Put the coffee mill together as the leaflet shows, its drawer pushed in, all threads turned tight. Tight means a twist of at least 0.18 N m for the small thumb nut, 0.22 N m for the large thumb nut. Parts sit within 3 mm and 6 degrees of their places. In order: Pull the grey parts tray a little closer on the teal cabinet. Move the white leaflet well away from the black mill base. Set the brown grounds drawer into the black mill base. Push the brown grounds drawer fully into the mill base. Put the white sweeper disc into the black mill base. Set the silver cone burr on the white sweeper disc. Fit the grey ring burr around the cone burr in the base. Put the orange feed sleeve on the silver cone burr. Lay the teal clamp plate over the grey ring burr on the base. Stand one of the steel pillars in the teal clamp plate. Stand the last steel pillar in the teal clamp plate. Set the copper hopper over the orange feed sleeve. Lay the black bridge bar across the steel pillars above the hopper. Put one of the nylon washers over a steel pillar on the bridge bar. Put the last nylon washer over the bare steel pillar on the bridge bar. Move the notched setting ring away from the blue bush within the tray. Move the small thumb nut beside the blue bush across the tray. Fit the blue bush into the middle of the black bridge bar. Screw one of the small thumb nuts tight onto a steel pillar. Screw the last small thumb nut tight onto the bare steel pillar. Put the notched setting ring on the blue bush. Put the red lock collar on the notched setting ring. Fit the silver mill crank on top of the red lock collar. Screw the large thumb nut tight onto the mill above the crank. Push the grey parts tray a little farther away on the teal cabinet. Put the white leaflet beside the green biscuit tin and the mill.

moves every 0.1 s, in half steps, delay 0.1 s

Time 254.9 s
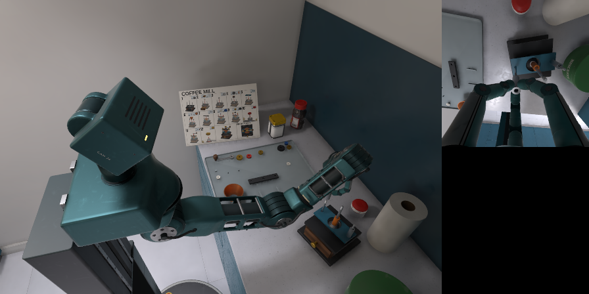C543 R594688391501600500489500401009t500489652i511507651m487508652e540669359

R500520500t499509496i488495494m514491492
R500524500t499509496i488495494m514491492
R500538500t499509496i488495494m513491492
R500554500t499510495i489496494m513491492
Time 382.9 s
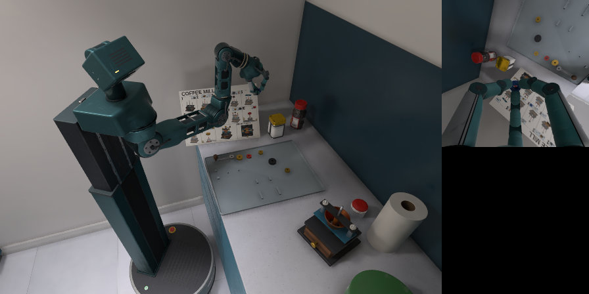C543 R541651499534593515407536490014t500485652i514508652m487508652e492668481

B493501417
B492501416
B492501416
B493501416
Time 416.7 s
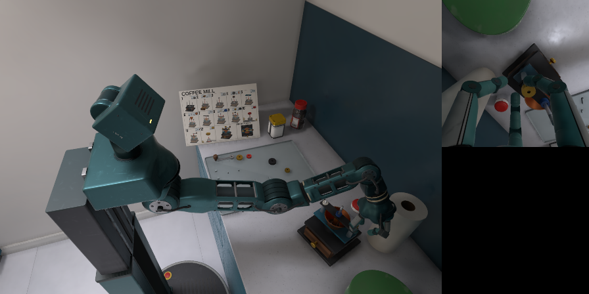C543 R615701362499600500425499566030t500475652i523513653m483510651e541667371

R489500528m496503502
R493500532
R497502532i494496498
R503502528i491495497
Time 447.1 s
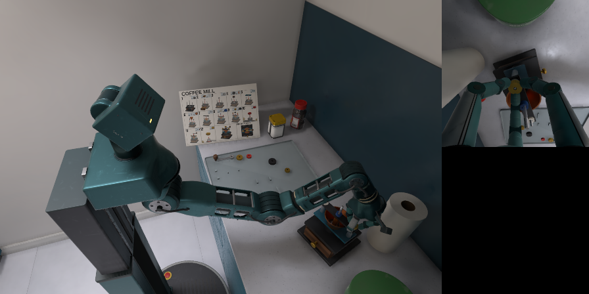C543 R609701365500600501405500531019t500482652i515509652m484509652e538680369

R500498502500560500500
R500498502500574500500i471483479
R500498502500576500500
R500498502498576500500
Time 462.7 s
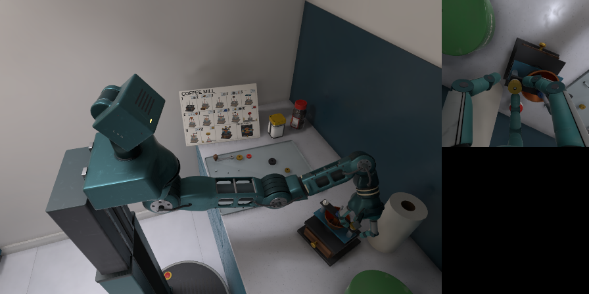C543 R609701365500600500462500592040t500461653i520512652m480512652e541666375

R496502502500462500500
R496500502500462500500
R496500502500462500500
R494500502500464500500
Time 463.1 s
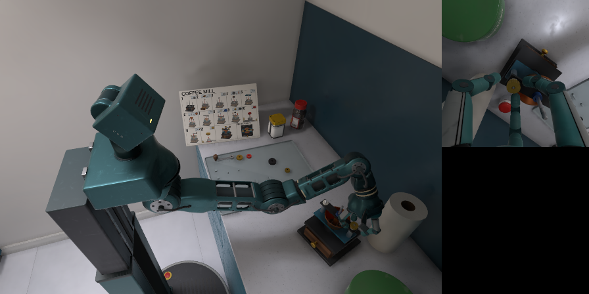C543 R609701366500600500439500579040t500461653i520512652m480512652e539673374

R494500502500464502500
R496500500500462500500
R494500498500462500500
R494500498502466500500
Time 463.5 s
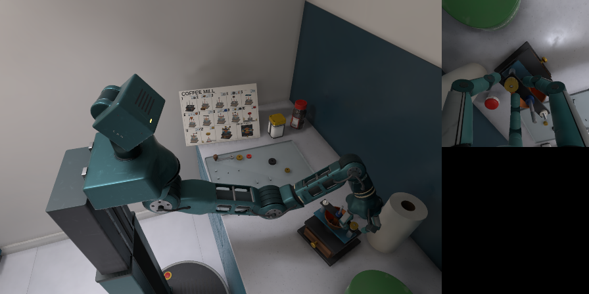C543 R608701366500600500419500559040t500461653i520512652m480512652e538679372

R496500500502480500500
R498500500500492500500
hold
hold
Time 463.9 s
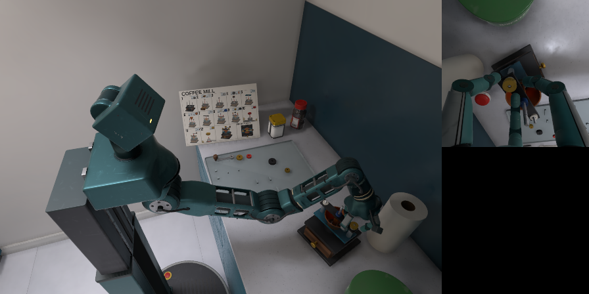C543 R607701366500600500410500544040t500461653i520512652m480512652e537681371

Rt500510500i493496501m507496501
Rt500514501i491495499m509495499
Rt500514500i490494498m510494498
Rt500513499i488493496m512493495
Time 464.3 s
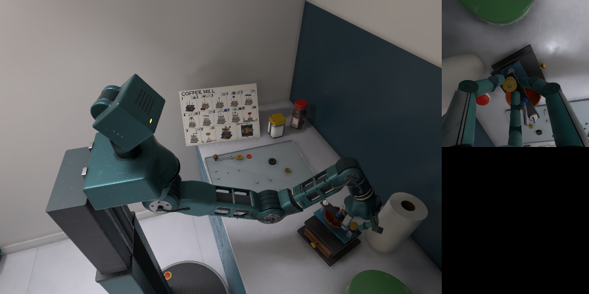C543 R607701366500600500410500544025t500470654i514508653m486508653e537681371

Rt500517496i489494495m511493495
Rt500519495i489494495m512493494
Rt500521493i488493494
Rt500524490
Rt500526488m512493493
hold
Rt500526487
hold
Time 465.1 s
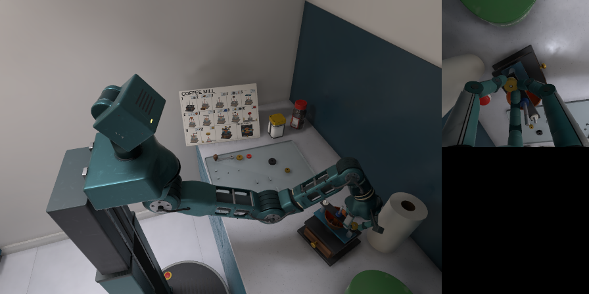C543 R607701366500600500410500544017t500474655i510506652m489506652e537681371

R496502502500504502500
R496502504500516502500
R498502504500530500500
R498502504500538500500
R498502506500538502500
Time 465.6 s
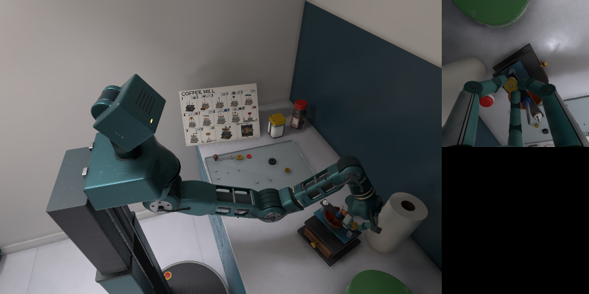C543 R607701366500600500416500554017t500474654i510506652m489507652e537680372

R500502508500538502500
R500502508500538500500
R500502508500538500500
R500502508500538500500
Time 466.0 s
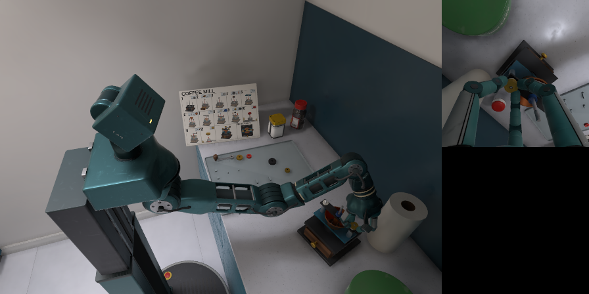C543 R608701366500600500434500575017t500475654i510506652m488507653e539675374

R500500508500538500500
R500500506500536502500
R496500506500524502500
hold
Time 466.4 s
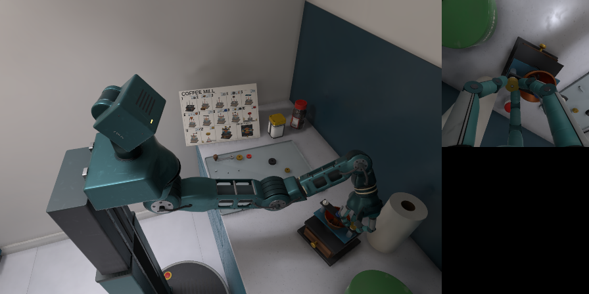C543 R609701367500600500456500590018t500476653i513507653m489506652e540669376

hold
Rt500490500i503502500m495503500
Rt500488499i507504499m493504499
R494500504t500490497
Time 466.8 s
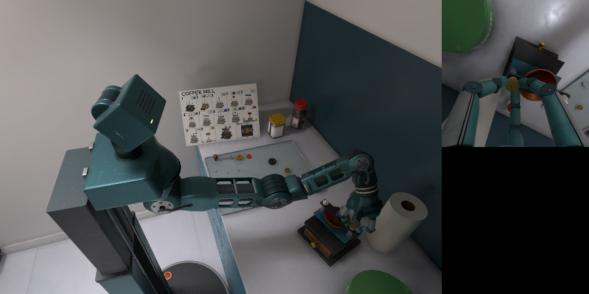C543 R609701367500600500459500591019t500474653i513507654m489507652e540668376

Rt500488498i508505500m492504500
Rt500493500i504502500m495503501
Rt500497501
Rt500501501m499500501
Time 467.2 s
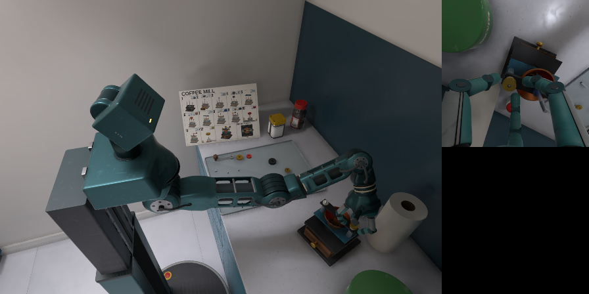C543 R608701368500600500460500592041t500460651i521512653m480511651e540668376

hold
hold
Rt500501500
hold
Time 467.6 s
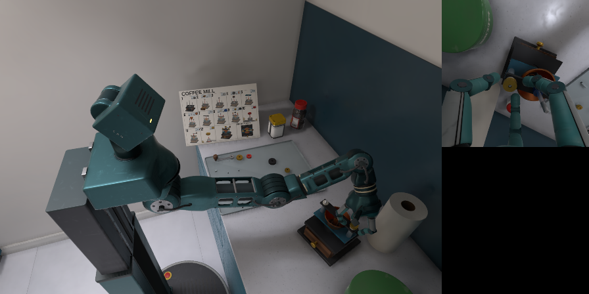C543 R608701367500600500460500592041t500461652i521512653m480512652e540668376

hold
R500494500500494500500
R500486498500486500500
R502482494500480500500
R504482492500480500500
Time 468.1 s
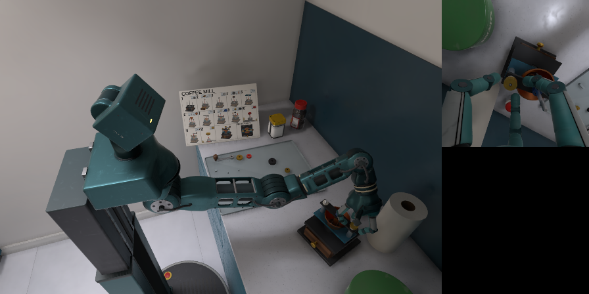C543 R608700367500600500456500590041t500461652i521512653m480512652e540668376

R504488490500482500500
R504494490500484500500
R502500494502490500500
hold
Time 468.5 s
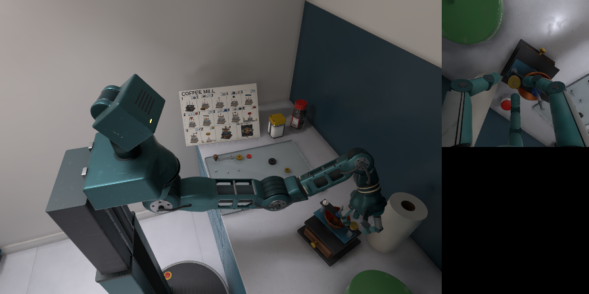C543 R609697365499600500444500583041t500461652i521512653m480512652e540669374

R500500500
hold
R500500500500498500500t500502500i497498500m502499500
R500500500500490500500t500508500i495497500m504498500
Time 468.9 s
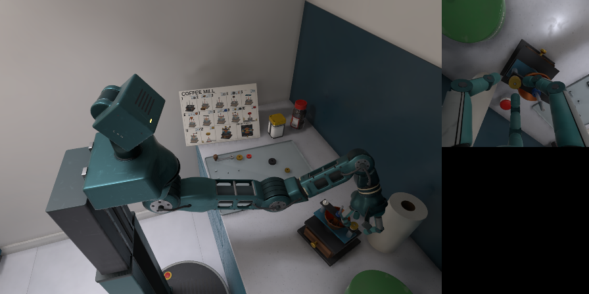C543 R609697365500600501442499582041t500461652i521512653m480512652e540669374

R500500500500484500500t500511500m504498500
R500500500500482500500t500511500i495497500m504498500
R500500500500480500500t500511500i496498500m504497500
R500500500500480500500t500511500m504498500
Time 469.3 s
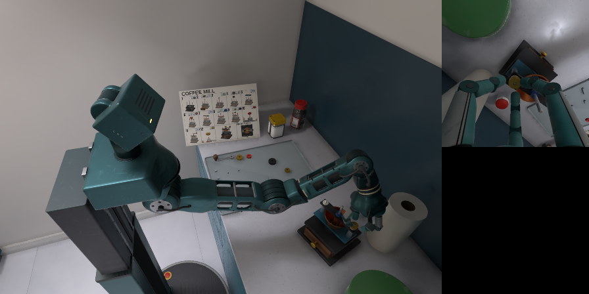C543 R609697365499600501433499574026t500473652i515509653m484509653e540671373

R500500500500480500500m501500499
R500500500500480500500t500505498i491495496m509495496
R500500500500480500500t500501500i499500500m501499500
R500500500500480500500t500502499i497498498m502499499
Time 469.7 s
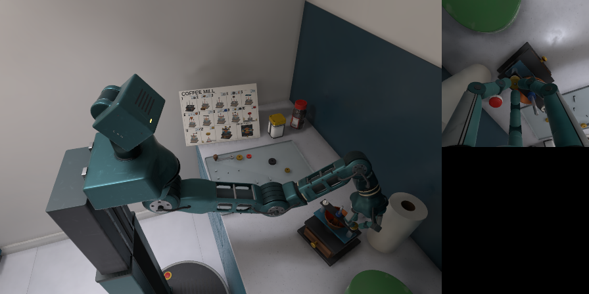C543 R609697365499600500422499563011t500483651i510506651m489506651e539673372

R500500500500480498500t500508497i491495495m507496496
R500500500500480500500t500502501i503501501m498501501
R500500500500480500500t500502500i497499499m503498499
R500500500500480500500t500497502i506504503m495503503
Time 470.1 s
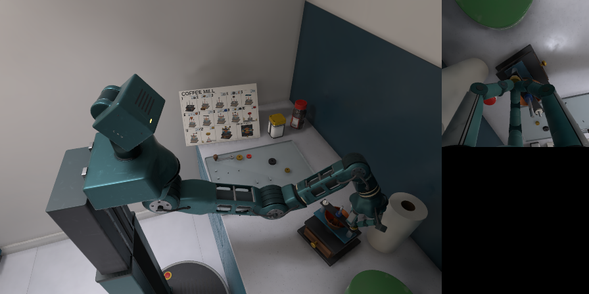C543 R609697365499600500414499550005t500487651i508505650m491505650e539675371

R500500500500480500500t500499501
R500498500500480500500
R498500500500482500500
R498500500502488500500
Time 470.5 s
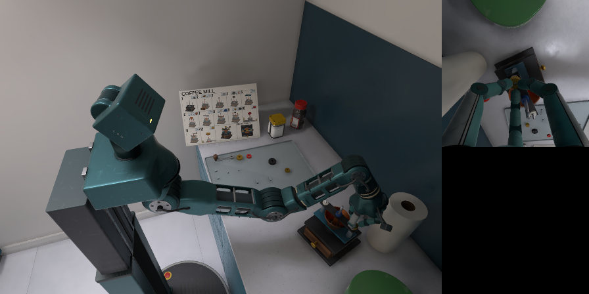C543 R609697365499600500407500536012t500485652i512507652m487507652e539676370

R500500500
R500500500500500500500
hold
hold
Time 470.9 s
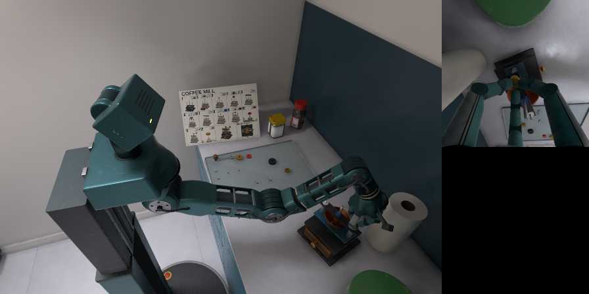C543 R609697365500600500406500533013t500485652i512507652m487507652e538677369

R500504500
R500508500
R500510500
R500510500
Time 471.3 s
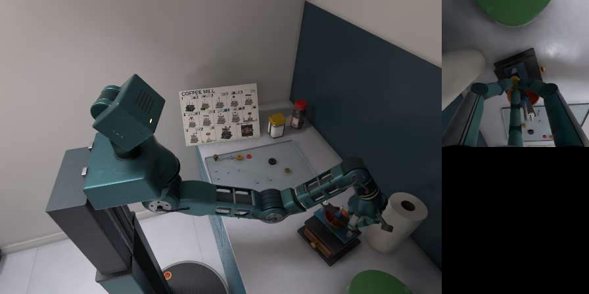C543 R609698365500600500406500533013t500485652i512507652m487507652e538678369

R500512500
R500516500
hold
hold
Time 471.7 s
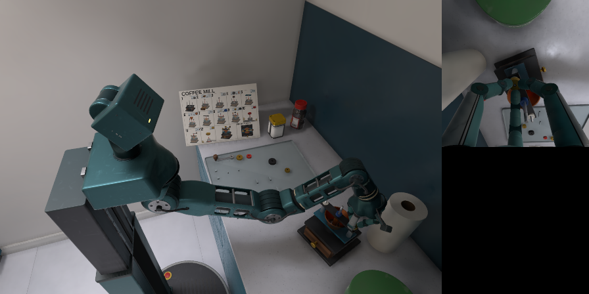C543 R609699365501600500406501533012t500485652i512507652m487507652e538678369

R500518500t500498500i503502501m498501501
R500520500500502502500
R500522500m497501501
R502524500500504504500t500497501
R502526500500510504500i504502502m497502502
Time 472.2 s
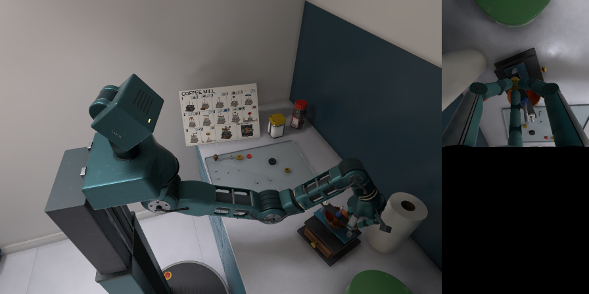C543 R609699365501600500406501534013t500485652i513507651m487507651e538679369

R502526500500516502500
R502528500500522504500t500498501i502501501
R502526498498526504500t500503499i495497497m502499499
R502526498498530504500t500504499i492495496m504498499
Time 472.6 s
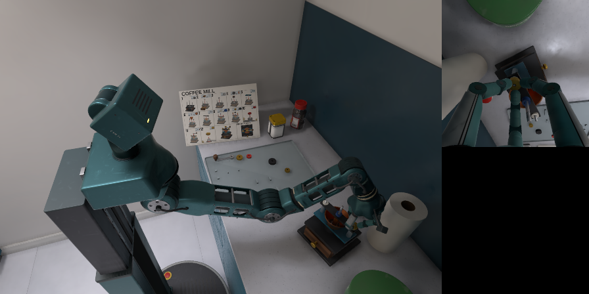C543 R609699365502600501410501544016t500484651i516509653m488507651e538678370

R502526498500534504500m504498498
R500526496500534506500
R502526496500534506500
R500526496500534506500
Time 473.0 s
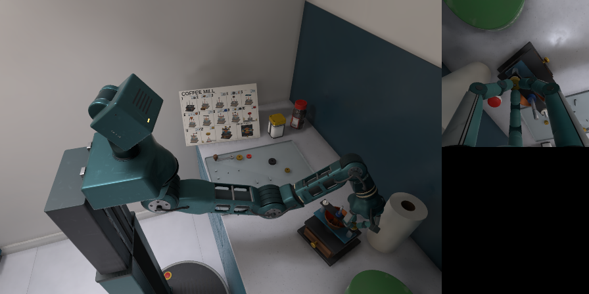C543 R609699365502600500423501564012t500486650i514508651m488507650e539676372

R500526498500534504500t500503499i492496496m505497498
R500526498500534504500
R500526498500534504500t500504499i491495496m507496497
R500528498500530506500t500505498i490494496m508495496
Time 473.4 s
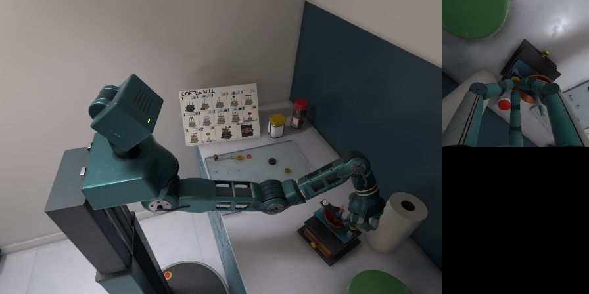C543 R609699365502600500440501580011t500487650i513507651m488507650e540672374

R500528498500526506500
R500528498500522504500
R502528498500518504500t500505498i492495496
Rt500504498m508495496
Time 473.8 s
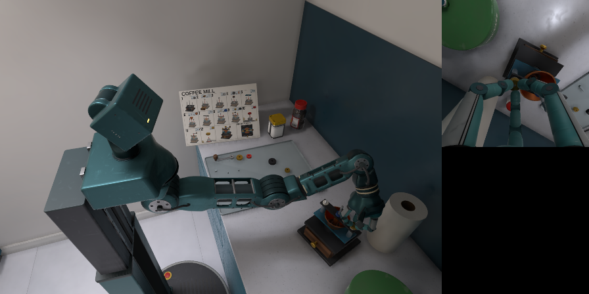C543 R609699365502600500456501590011t500487650i512507651m487508651e541667375

Ri493496497
hold
hold
R502512498t500505498i492495496m509495496
R502496498
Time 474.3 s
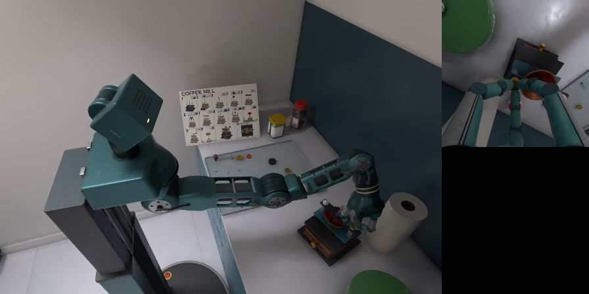C543 R609699365501600500459500591011t500487650i511507651m487508651e541666375

R502482498
R502472498500502500500
R500474498t500503499i493496497m507496497
Rt500493504i508504504m493504504
